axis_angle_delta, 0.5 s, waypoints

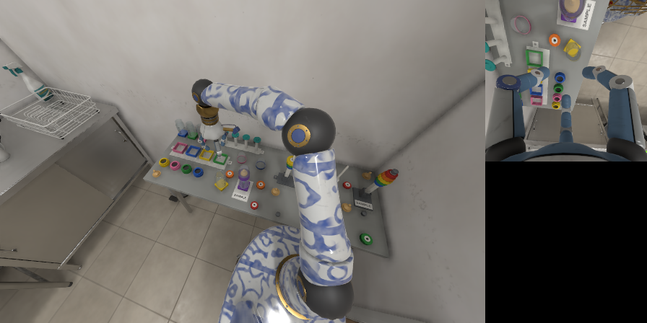R 400 420 1076, 0 -1 -100, -94 34 0, 59, tips 0 -38 147, 32 19 147, -32 19 147. Base. Camera 10 174 1592, 56 19 -80, 32 -95 0

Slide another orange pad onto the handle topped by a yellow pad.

position: 0.0 0.0 0.0; rotation: -0.97 -0.24 0.03 0.1; gripper: 5.9; thumb: 0.0 0.0 0.0; index: 0.0 0.0 0.0; middle: 0.0 0.0 0.0
base: 0.0 -7.7 0.0
